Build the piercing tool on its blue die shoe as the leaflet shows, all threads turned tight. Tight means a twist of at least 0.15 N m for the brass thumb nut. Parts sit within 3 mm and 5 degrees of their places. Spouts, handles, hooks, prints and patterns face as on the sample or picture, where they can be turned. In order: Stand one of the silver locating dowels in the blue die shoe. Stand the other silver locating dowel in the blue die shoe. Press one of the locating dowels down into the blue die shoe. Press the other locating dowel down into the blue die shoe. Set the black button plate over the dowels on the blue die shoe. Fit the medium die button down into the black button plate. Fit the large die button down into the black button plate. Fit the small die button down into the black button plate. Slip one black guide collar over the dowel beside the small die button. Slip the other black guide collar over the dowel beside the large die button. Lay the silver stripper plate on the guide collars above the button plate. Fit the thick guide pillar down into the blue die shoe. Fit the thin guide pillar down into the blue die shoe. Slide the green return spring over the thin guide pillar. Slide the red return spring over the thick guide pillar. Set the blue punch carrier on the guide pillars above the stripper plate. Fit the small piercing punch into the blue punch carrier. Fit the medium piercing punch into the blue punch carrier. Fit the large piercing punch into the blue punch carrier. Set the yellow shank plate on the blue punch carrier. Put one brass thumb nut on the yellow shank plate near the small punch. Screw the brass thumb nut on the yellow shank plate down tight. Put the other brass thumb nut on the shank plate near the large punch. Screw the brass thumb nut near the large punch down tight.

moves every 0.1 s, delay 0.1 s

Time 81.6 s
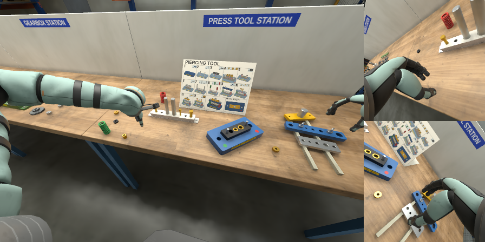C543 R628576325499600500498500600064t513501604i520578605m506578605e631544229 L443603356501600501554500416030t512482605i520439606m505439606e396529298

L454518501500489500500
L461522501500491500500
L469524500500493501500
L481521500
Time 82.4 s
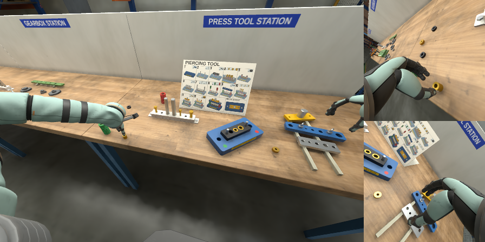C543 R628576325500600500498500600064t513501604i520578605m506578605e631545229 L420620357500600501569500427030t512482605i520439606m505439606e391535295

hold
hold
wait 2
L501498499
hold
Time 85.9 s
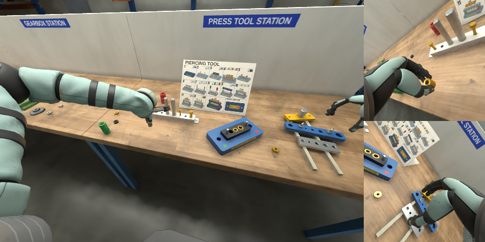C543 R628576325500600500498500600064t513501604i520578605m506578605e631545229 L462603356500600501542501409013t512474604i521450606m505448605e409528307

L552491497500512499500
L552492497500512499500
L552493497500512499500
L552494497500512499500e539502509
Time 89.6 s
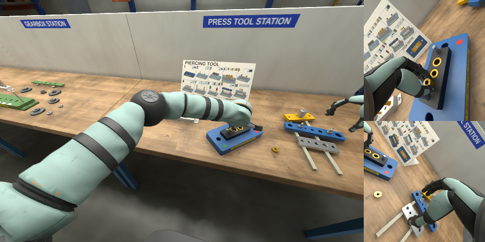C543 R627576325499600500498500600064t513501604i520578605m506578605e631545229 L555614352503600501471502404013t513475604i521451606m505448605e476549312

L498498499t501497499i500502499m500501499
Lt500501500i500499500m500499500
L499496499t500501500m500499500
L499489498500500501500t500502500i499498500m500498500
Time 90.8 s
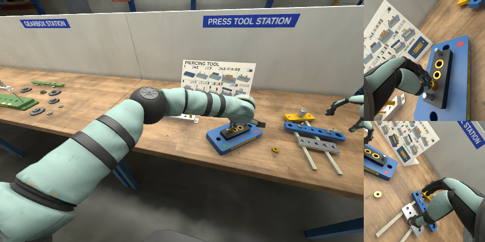C543 R627576325499600500498500600064t513501604i520578605m506578605e630545229 L555610352500600500471500404000t513464602i519456604m505454603e477547311

L498499499t501492497i499504499m500503499
L498504499t500499500i500501500m500501500
L498509499t501490496i499506498m500506498
L499512500t500506503i501498501m500498502
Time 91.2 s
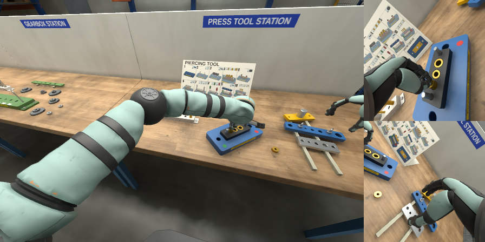C543 R627576325499600500498500600064t513501604i520578605m506578605e631545229 L555611352500600500471500404000t513463602i519456604m505455604e477548311

L499516499t500506502i501496501
L499519498i501494502
L499521499t500507502i501494502m500497501
L499518500i501494502
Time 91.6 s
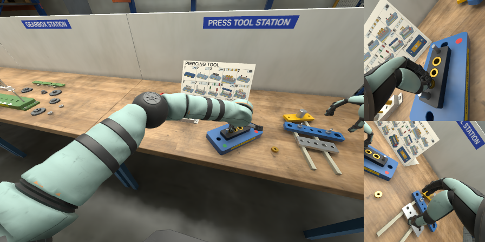C543 R628576326500600500498500600064t513501604i520578605m506578605e631545231 L555615353501600501471501404000t512464603i519456604m505455604e478551312

L499512499t501507503m501497502
L499504499t501508502i501493502m501496502
L499497500t501509503
L499491499t500510502i502494502m501496502
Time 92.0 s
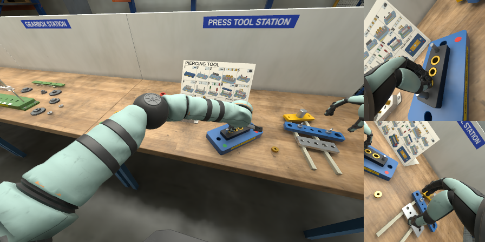C543 R628577325499600500498500600064t513501604i520578605m506578605e631545230 L555615352500600500471500404003t513468604i520452605m506453605e478551311

L499486498t500505502
L498488497t500499500i500502500m500501500
Lt500496499i499504499m499502499
hold
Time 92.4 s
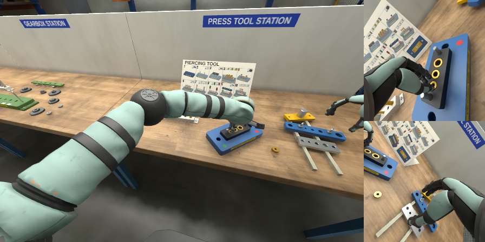C543 R627576325499600500498500600064t513501604i520578605m506578605e630545229 L555611352500600500471500404009t513472606i521450606m506451606e476549311

hold
hold
hold
L497488499
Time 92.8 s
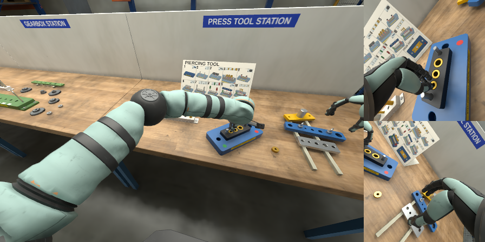C543 R627576325499600500498500600064t513501604i520578605m506578605e630545229 L555611352500600500471500404004t513469604i520453605m505453605e477549311

L492477500t500503500i500497500m500497500e494485502
L477476504500499500500t500509500i500491500m500491500e481480507
L461479508500497500500t500514500i500486500m500486500
L452484510500497500500t500515500i500485500m500485500
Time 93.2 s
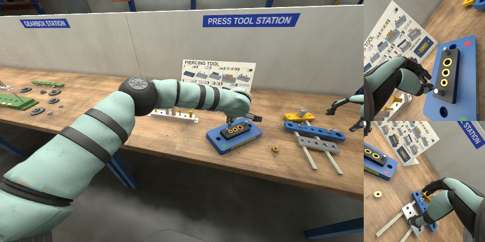C543 R627576325499600500498500600064t513501604i520578605m506578605e630544229 L545602354500600501473501404018t513475605i520445605m505445605e467540315

L447488511500497500500i500490500
L446491511499496500500
L446493511499496501500
L446496511500497501500
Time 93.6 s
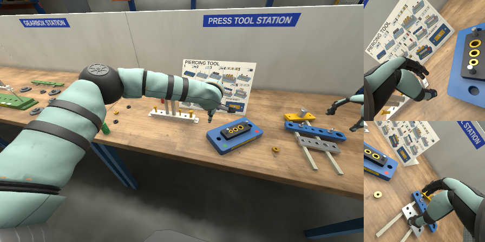C543 R627576325499600500498500600064t513501604i520578605m506578605e631544229 L526598358501600500477501403037t513485604i520436605m505435605e451536317

L446497511500497500500
L446498511499496500500e460496495
L446499511499496501500
L447499511500497501500
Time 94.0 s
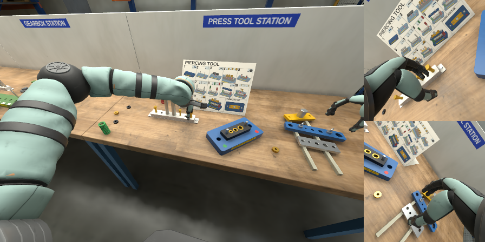C543 R628576325499600500498500600064t513501604i520578605m506578605e631545229 L502598364501600500482500402038t513486604i520435605m505435605e431534316

L447501511500497500500
L447500512500496500500
L447501511500496500500
L447502511500497501500
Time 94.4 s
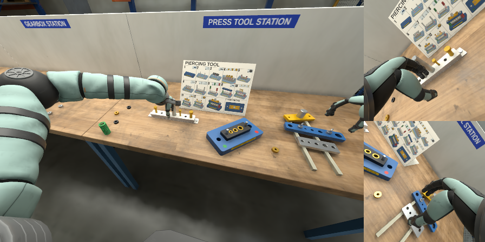C543 R628577325499600500498500600064t513501604i520578605m506578605e631545229 L476599370501600500488500401038t513486604i520435605m505435605e410535310

L447503511500497501500
L447503511500496500500
L448504511500496500500e480500485
L448505511500497500500
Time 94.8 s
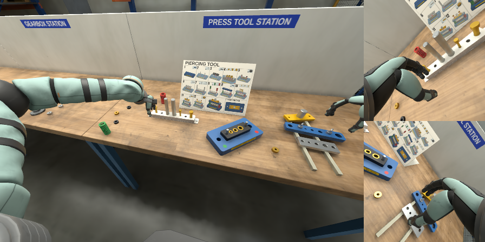C543 R628577325499600500498500600064t513501604i520578605m506578605e631545229 L456601375500600500493500400038t513486604i520435605m505435605e400536304

L449505511500497500500
L449507511500497501500
L448508511500497501500
L449510510501496500500
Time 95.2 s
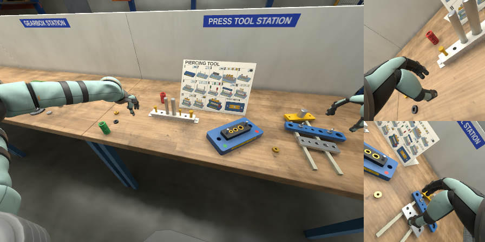C543 R628576325499600500498500600064t513501604i520578605m506578605e631545229 L433604380500600500497500400038t513486604i520435605m505435605e392537298

L449512510501496500500
L450514510500497500500
L452517510500497500500
L458520509500497501500
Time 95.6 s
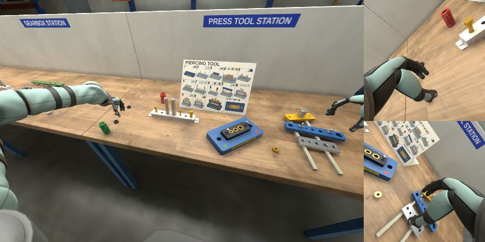C543 R628576325500600500498500600064t513501604i520578605m506578605e631545229 L410610385501600500502500400038t513486604i520435605m505435605e389541295

L466523507501498501500e505513507
L479521504501498500500e505514508
L490516501e504512506
L496509499
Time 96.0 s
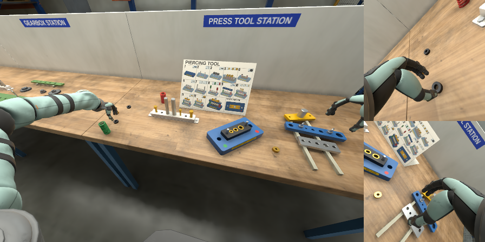C543 R628576325500600500498500600064t513501604i520578605m506578605e631544229 L397621388500600500505500400038t513486604i520435605m505435605e390548297

hold
hold
hold
hold
hold
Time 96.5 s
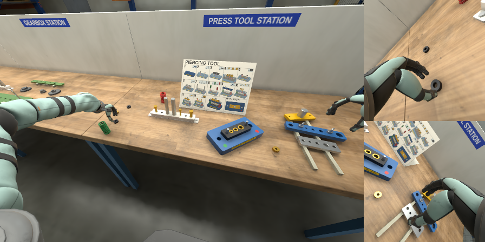C543 R628576325500600500498500600064t513501604i520578605m506578605e631544229 L397622388500600500506500400038t513486604i520435605m505435605e390548297

L502498499
L503498499
hold
hold
L500505498
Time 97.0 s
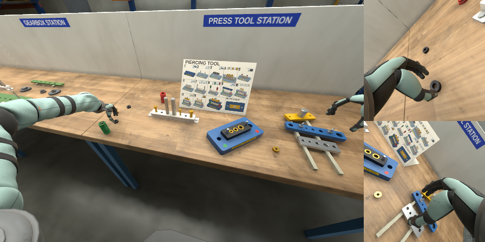C543 R628576325500600500498500600064t513501604i520578605m506578605e631544229 L397621388500600500506500400038t513486604i520435605m505435605e390548297

L500512498
L499513499500500501500
L499510499t500497500i500503500m500503500
L500505499t500494500i500505500m500505500
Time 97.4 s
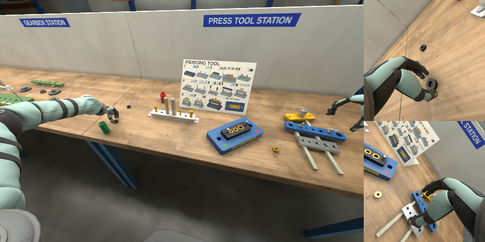C543 R628576325500600500498500600064t513501604i520578605m506578605e631544229 L397627388499600500506500400038t513486604i520435605m505435605e391551298

L500501499i500505500
Lt500495500i500505500m500505500
L500499498t500496500i500505500m500505500
Lt500496500i500505500m500505500
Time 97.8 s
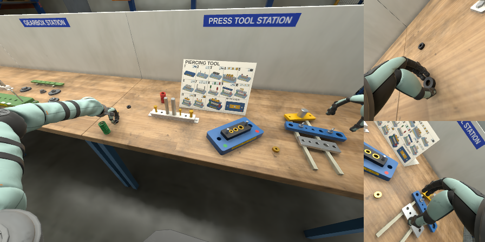C543 R628576325500600500498500600064t513501604i520578605m506578605e631544229 L397628388499600500506500400028t513481604i520441605m505440605e391551298

Lt500496500i500506500m500505500
Lt500498500i500501500m500501500
Lt500493498i499502499m500502499
Lt501489497i499504498m500503498
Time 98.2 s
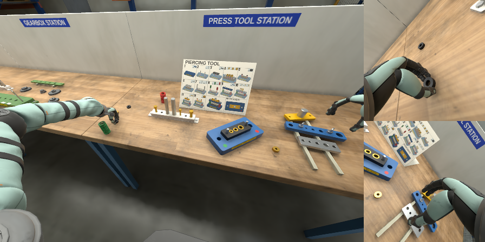C543 R628576325500600500498500600064t513501604i520578605m506578605e631544229 L397628388499600500506500400024t513480605i520444606m505444606e391551298

Lt501488497m500504498
L501497499i499507498m500506498
L502487498
L505477497500501500500
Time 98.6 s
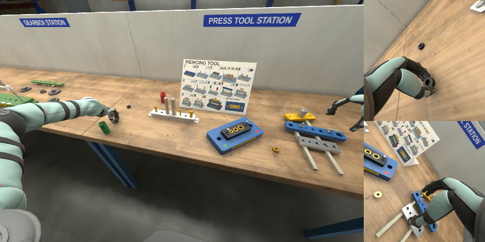C543 R628576325500600500498500600064t513501604i520578605m506578605e631544229 L397627388499600500505500400022t513478604i520444605m505443605e391551298

L516470495i499506499
L528466492500502499500
L537468489500503500500
L543474488500503500500
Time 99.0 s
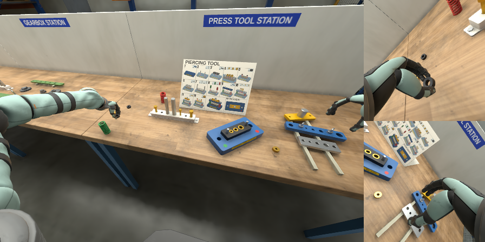C543 R628576325500600500498500600064t513501604i520578605m506578605e631544229 L406615385500600501503501400022t513478604i520444605m505444605e389544296

L547478487500503500500
L548481487499503500500e508489505
L549484487499503499500e511489508
L550485486500504499500
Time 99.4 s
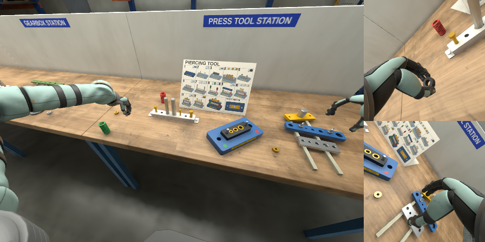C543 R628576325500600500498500600064t513501604i520578605m506578605e631545229 L430605380499600500498500400022t513478604i520444606m505444605e391537296

L549487486500504500500
L549489487500503500500
L549490487500503500500
L550490486499504499500
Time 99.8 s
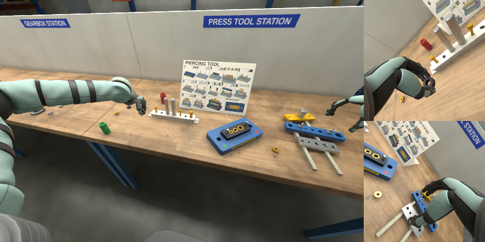C543 R628576325500600500498500600064t513501604i520578605m506578605e631545229 L449601375499600501494501400022t513478604i520444606m505444605e395536300

L550491486499504499500
L549492486500503500500e528496518
L550493486500503500500e530494518
L549494486500504499500e532496516
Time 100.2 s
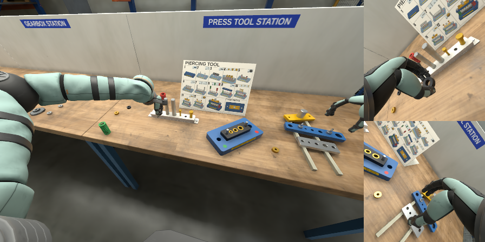C543 R628576325500600500498500600064t513501604i520578605m506578605e631545229 L475598368499600500488500401022t513478604i520444606m505444605e409534309

L549495486500504499500
L550494486500503500500
L549495486500503500500
L549497486500504499500
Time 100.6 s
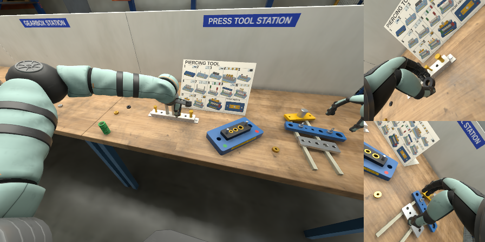C543 R628576325500600500498500600064t513501604i520578605m506578605e631544229 L497596362499600500482500402022t513478604i520444606m505444605e424532314

L549498486501504499500
L549499486501503500500
L549500486500503500500
L550501486500504499500e545502500
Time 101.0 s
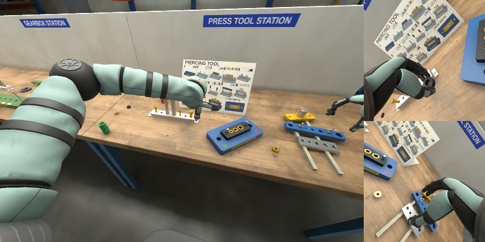C543 R628576325500600500498500600064t513501604i520578605m506578605e631544229 L520596356499600500477500403022t513478604i520444606m505444605e443533317

L549503487500504499500e547506498
L547505487500503499500
L543508488501503499500
L537510489501503499500
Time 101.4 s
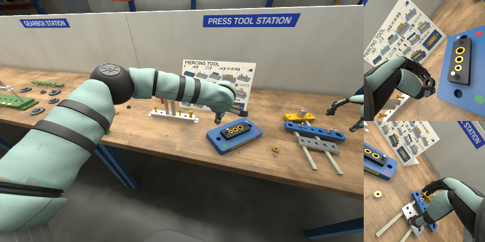C543 R627576325499600500498500600064t513501604i520578605m506578605e630544229 L539599352499600500473500404022t513478604i520444606m505444605e458535316

L524512492
L512512496
L504507498
hold
